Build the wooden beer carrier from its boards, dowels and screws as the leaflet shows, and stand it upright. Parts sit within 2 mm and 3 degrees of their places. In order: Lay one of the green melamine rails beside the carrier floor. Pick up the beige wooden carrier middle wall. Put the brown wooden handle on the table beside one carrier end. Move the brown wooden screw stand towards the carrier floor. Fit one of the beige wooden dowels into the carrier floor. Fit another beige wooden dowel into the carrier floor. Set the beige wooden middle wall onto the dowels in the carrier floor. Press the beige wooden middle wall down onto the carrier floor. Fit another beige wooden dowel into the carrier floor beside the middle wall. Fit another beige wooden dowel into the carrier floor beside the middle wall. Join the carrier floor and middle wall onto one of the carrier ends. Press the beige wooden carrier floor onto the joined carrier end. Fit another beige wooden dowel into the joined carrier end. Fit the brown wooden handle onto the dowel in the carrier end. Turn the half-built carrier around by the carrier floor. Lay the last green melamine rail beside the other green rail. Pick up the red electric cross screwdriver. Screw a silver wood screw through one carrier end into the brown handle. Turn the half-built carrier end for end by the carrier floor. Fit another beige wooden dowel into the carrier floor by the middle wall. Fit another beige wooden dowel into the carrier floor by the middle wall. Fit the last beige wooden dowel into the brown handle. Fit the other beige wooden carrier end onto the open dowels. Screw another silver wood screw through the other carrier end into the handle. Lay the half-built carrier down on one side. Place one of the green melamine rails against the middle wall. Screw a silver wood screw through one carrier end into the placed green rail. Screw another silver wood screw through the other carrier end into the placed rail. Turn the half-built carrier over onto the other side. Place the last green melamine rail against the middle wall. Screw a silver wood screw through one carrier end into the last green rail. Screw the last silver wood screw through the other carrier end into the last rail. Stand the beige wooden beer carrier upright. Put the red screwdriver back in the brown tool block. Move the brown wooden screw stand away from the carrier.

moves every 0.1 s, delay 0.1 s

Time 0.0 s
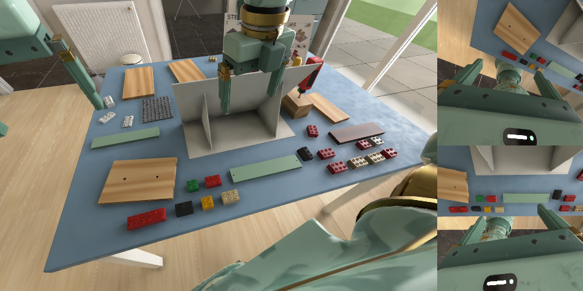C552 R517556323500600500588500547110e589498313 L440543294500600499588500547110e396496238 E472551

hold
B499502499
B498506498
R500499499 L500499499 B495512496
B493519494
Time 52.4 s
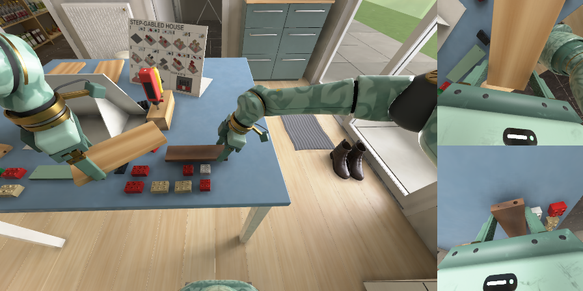C551 R501610335457590499500499400059e584536300 L431580301500600500562500422085e371536262 E500550

R528457489500510499500e531465485
R533459487500512499500
R535460486499513500500
R535460486499513500500
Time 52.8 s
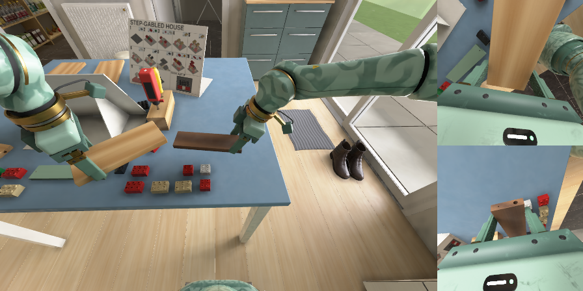C551 R514593330459591507484500401059e598523293 L431580301500600500562500422085e371536262 E500550

R535461486500513500500
R535460485500513499500
R535460485499513500500
R534460486500513500500
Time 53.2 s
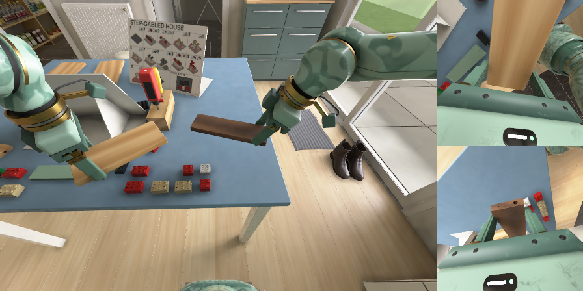C551 R529576324462591514465500406059e612514280 L431580301500600500562500422085e371536262 E500550

R534460486500514501500
R535459486500514501500e525490463
R534460487500513501500e522492464
R532462487500513501500e519495466
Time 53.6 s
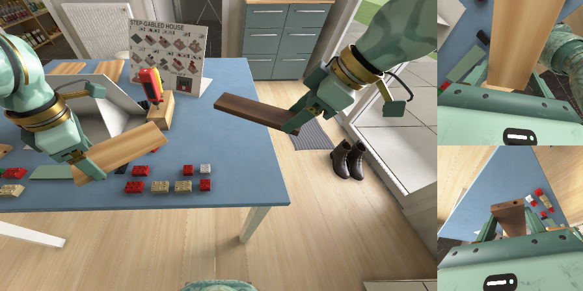C551 R543560318464591522448500415059e623511265 L431580301500600500562500422085e371536262 E500550

R526468489500511501500
R520476492500508501500
R511487496500505500500
R504495499
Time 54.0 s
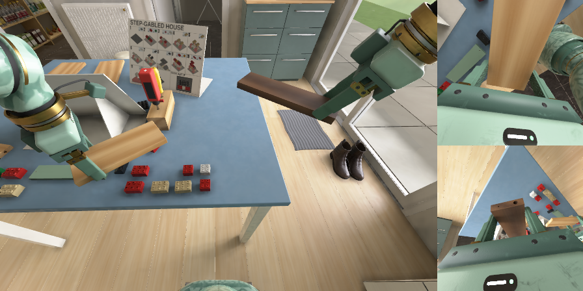C551 R552550315466590526438499421059e627510257 L431580301500600500562500422085e371536262 E500550

hold
hold
R500499499501500501500
B500501500
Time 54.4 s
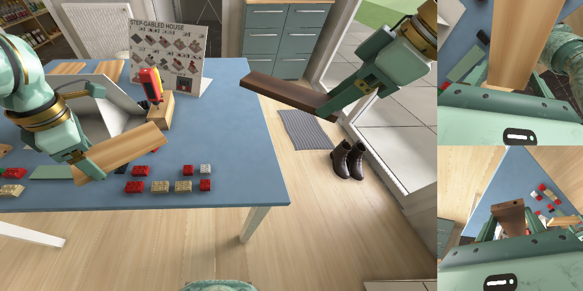C551 R552550315466590526437499422059e627510256 L431580301500600500562500422085e371536262 E500550

B499504500
B499508500
B499511500
B498514500
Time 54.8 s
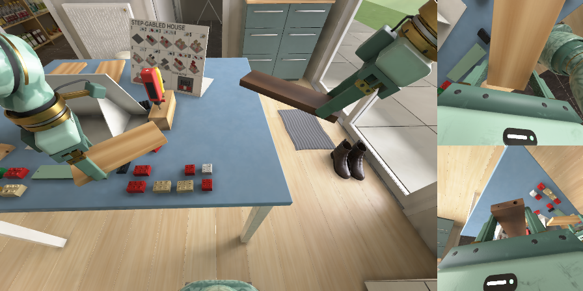C551 R552550315466590527437499422059e628510256 L431580301500600500562500422085e371536262 E500550

B498517500
B498520500
B497523500
B496526500
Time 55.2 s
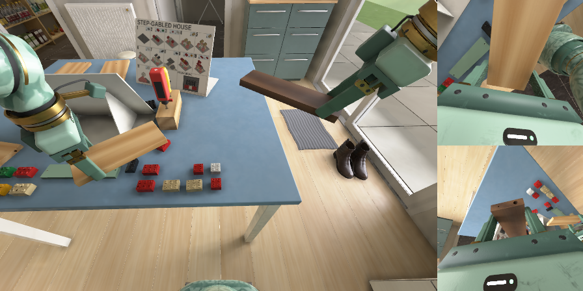C551 R552550315466590527437499422059e627510256 L431580301500600500562500422085e371536262 E500550

B496529500
B496533501
B496535501
B495538500
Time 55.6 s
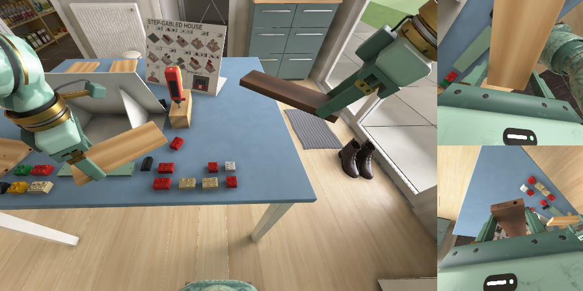C551 R552550315466590527437499422059e629510256 L431580301500600500562500422085e372536262 E500550

B495540500
B495543500
B494546500
B494547500
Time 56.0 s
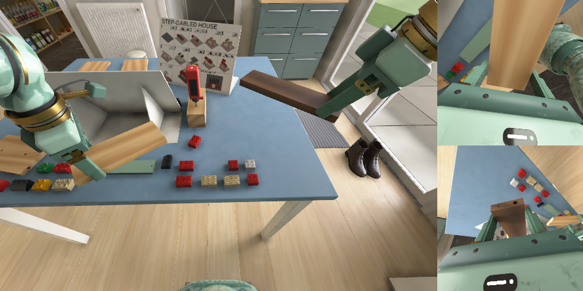C551 R552550315466590527437499422059e630510256 L431580301500600500562500422085e373536262 E500550

B494549501
B493552501
B493554500
B493556500
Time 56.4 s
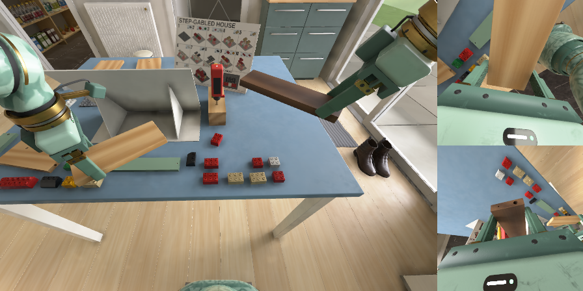C551 R552550315466590527437499422059e628510256 L431580301500600500562500422085e371536262 E500550

B493557500
B493558500
B492560501
B492561501
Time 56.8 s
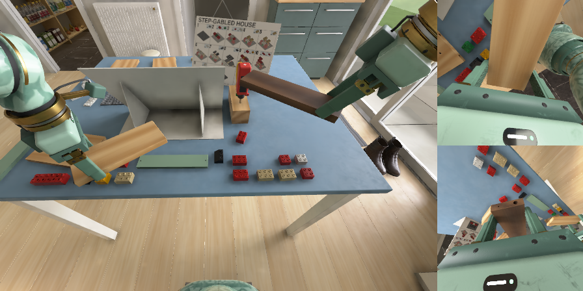C551 R552550315466590527437499422059e627510256 L431580301500600500562500422085e370536262 E500550

B492562500
B492563500
B492564500
B492564501
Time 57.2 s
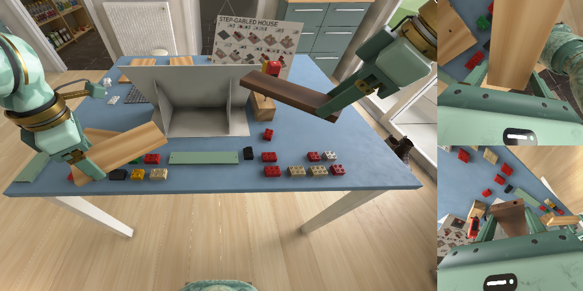C551 R552550315466590527437499422059e631510256 L431580301500600500562500422085e374536262 E500550

B492565501
B492565500
B492565500
B491565501
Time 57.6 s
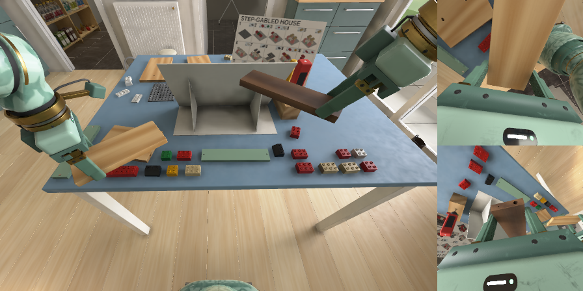C551 R552550315466590527437499422059e627510256 L431580301500600500562500422085e371536262 E500550

B491565501
B492565500
B492565500
B492564500
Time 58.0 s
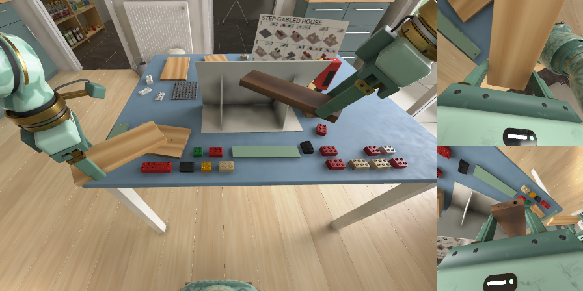C551 R552550315466590527437499422059e627510256 L431580301500600500562500422085e371536262 E500550

B492562501
B492561501
B492561500
B493560500
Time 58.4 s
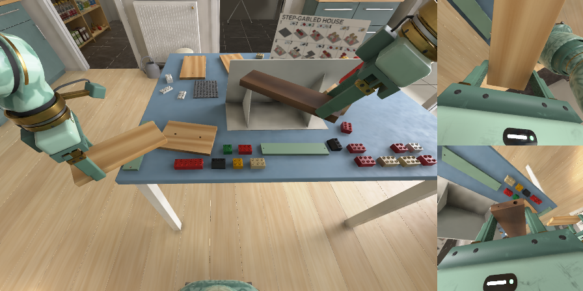C551 R552550315466590527437499422059e631510256 L431580301500600500562500422085e374536262 E500550

B493558500
B493556500
B493554500
B493552501
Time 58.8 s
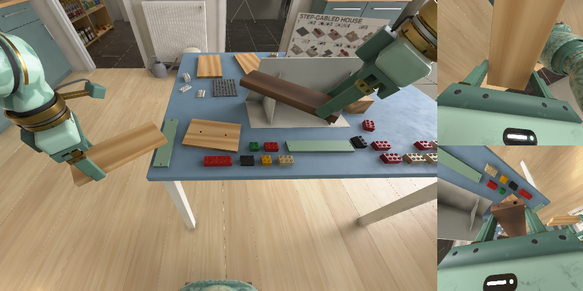C551 R552550315466590527437499422059e630510256 L431580301500600500562500422085e373536262 E500550

B493551501
B494548500
B494546500
B495544500
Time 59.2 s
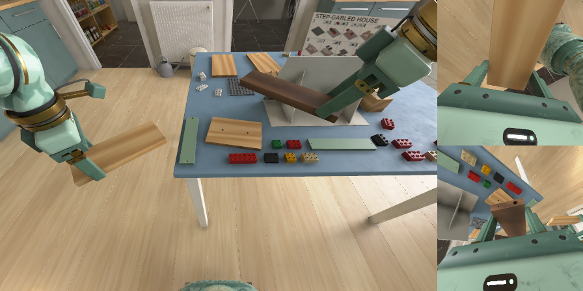C551 R552550315466590527437499422059e630510256 L431580301500600500562500422085e373536262 E500550

B495542500
B495539500
B495536501
B496534501
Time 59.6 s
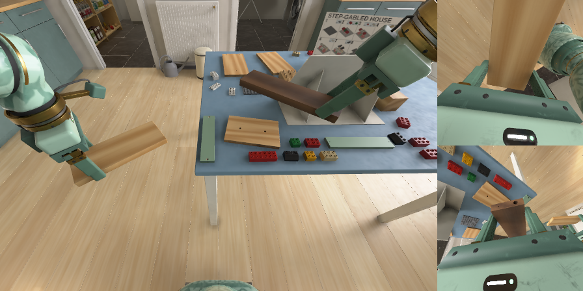C551 R552550315466590527437499422059e630510256 L431580301500600500562500422085e373536262 E500550

B496531500
R500499500 B496527500
B497524500
B498522500
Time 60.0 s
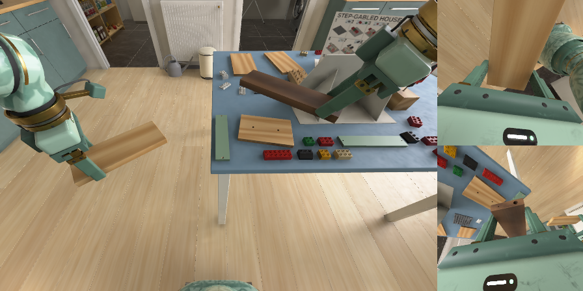C551 R552550315466590527437499422059e627510256 L431580301500600500562500422085e371536262 E500550

B498519500
B498515500
B498512500
B499509500
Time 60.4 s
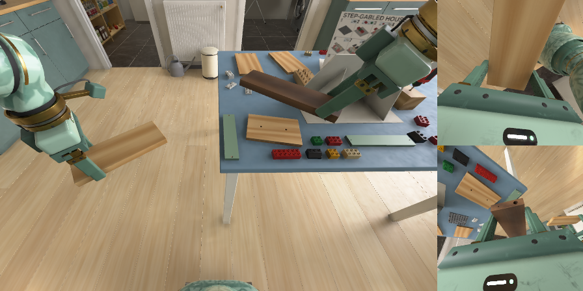C551 R552550315466590527437499422059e627510256 L431580301500600500562500422085e371536262 E500550

B499506500
hold
B500502498
B500506493
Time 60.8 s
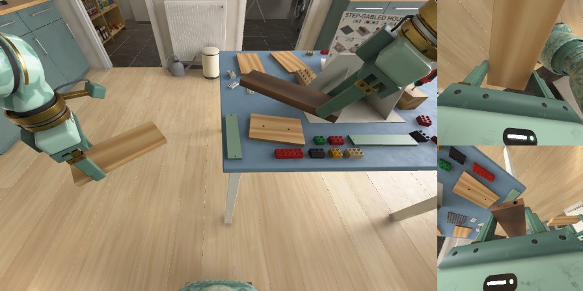C551 R552550315466590527437499422059e627510256 L431580301500600500562500422085e371536262 E500550

B500511487
B500516481
B501521476
B501526470
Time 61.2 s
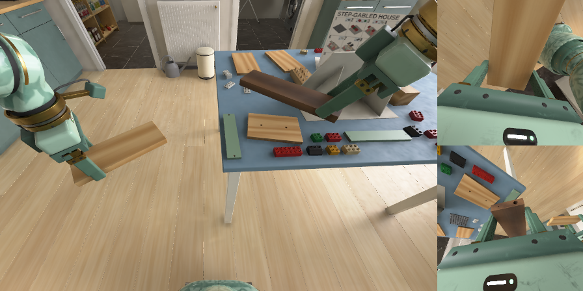C551 R552550315466590527437499422059e628510257 L431580301500600500562500422085e371536261 E500550

B501530464
B501535459
B502540454
B502544450
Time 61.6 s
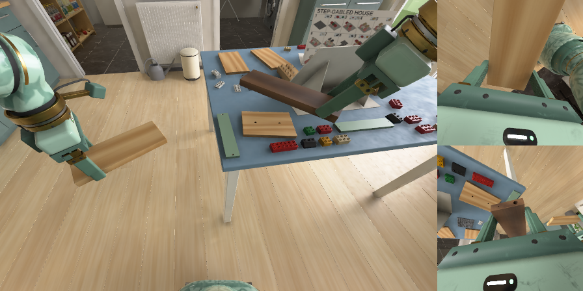C551 R552550315466590527437499422059e628510258 L431580301500600500562500422085e371536260 E500550

B502547446
B502551441
B503554437
B504557434
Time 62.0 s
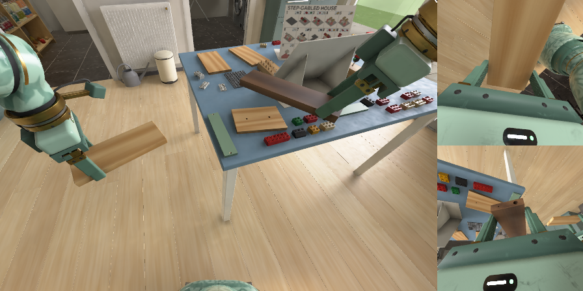C551 R552550315466590527437499422059e627510256 L431580301500600500562500422085e370536262 E500550

B504559431
B504562428
B504564426
B504566424
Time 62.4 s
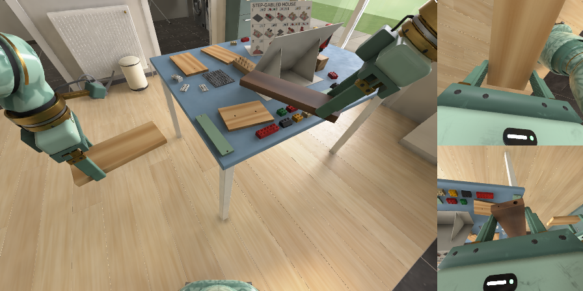C551 R552550315466590527437499422059e627510256 L431580301500600500562500422085e371536262 E500550

B505567422
B505568421
B505568422
B505568421
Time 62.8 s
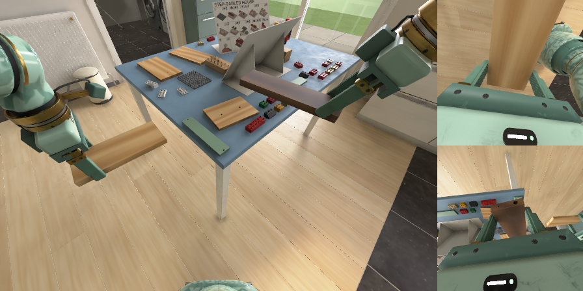C551 R552550315466590527437499422059e627510256 L431580301500600500562500422085e371536262 E500550

B505567421
B505567422
B504566424
B504565425
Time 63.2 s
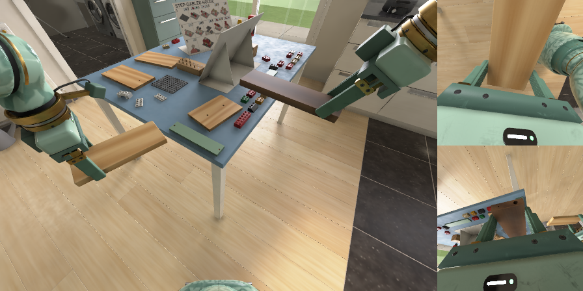C551 R552550315466590527437499422059e629510260 L431580301500600500562500422085e372536258 E500550

B504563427
B504561429
B504559431
B503556435
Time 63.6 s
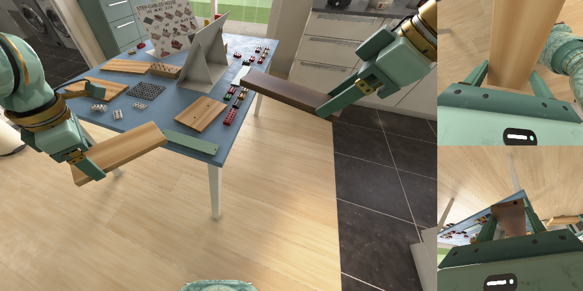C551 R552550315466590527437499422059e629510259 L431580301500600500562500422085e372536259 E500550

B503553439
B503550443
B502547446
B502542451
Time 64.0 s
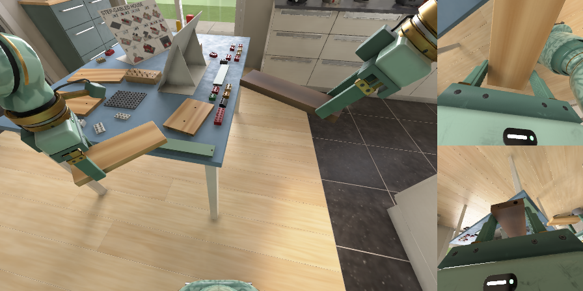C551 R552550315466590527437499422059e629510259 L431580301500600500562500422085e372536259 E500550

B501537457
B501533462
B501529466
B501525472
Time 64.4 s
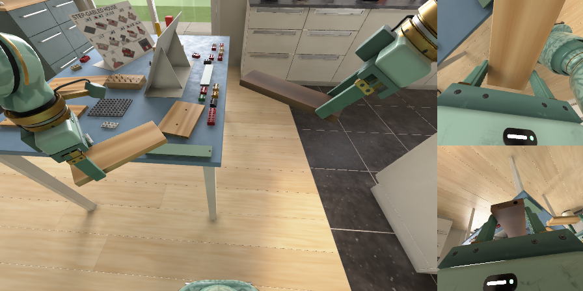C551 R552550315466590527437499422059e628510258 L431580301500600500562500422085e371536260 E500550

B500520478
B500514483
B500509489
hold
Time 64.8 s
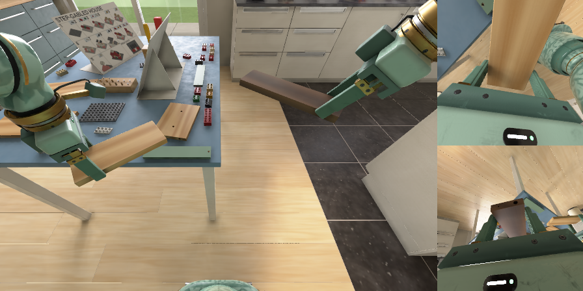C551 R552550315466590527437499422059e627510256 L431580301500600500562500422085e371536262 E500550

B501502500
B503503502
B504506505
B506509508
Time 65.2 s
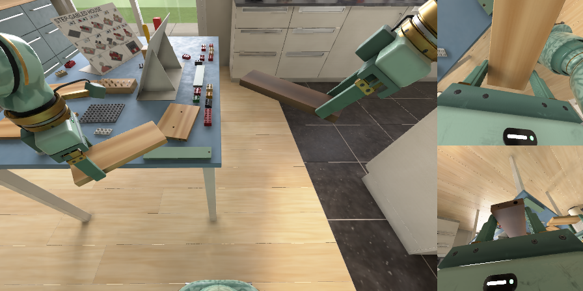C551 R552550315466590527437499422059e627510256 L431580301500600500562500422085e370536262 E500550

B508512510
B510515512
B512518514
B514521516
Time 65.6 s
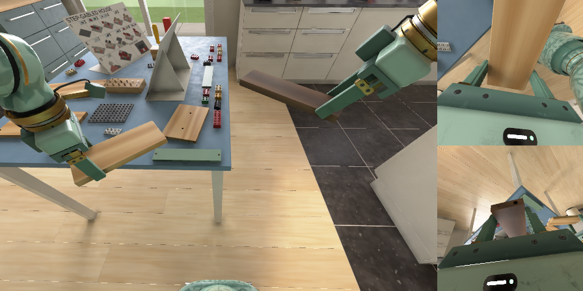C551 R552550315466590527437499422059e628510255 L431580301500600500562500422085e372536262 E500550

B515523518
B517525521
B519528523
B520531524
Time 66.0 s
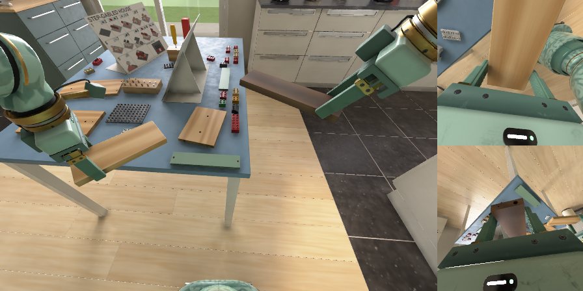C551 R552550315466590527437499422059e627510256 L431580301500600500562500422085e370536262 E500550

B521533525
B522534527
B523536529
B525538530
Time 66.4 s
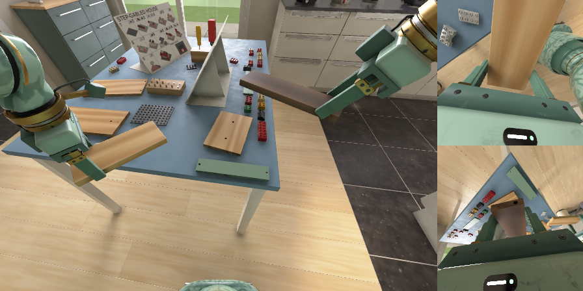C551 R552550315466590527437499422059e627510256 L431580301500600500562500422085e370536262 E500550

B526539531
B526540532
B526541532
B527542533
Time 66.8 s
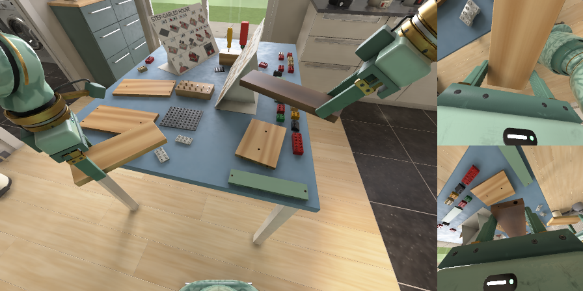C551 R552550315466590526437499422059e630510253 L431580300500600500562500422085e373536262 E500550

B528543534
B528544534
B528544534
B528543534
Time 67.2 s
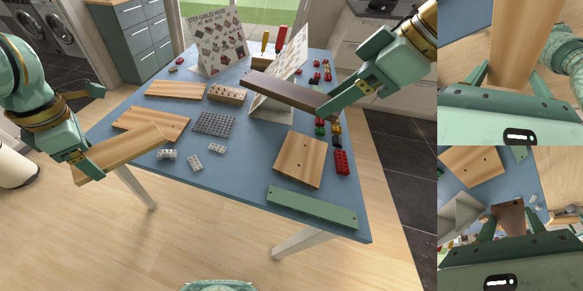C551 R552550315466590526437499422059e627510256 L431580301500600500562500422085e371536262 E500550

B528543534
B528543533
B527542533
B526541533
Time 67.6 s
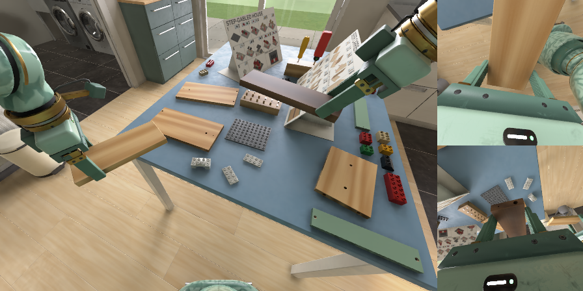C551 R552550315466590526437499422059e628510256 L431580300500600500562500422085e371536262 E500550

B525540531
B525539530
B524537529
B523535528
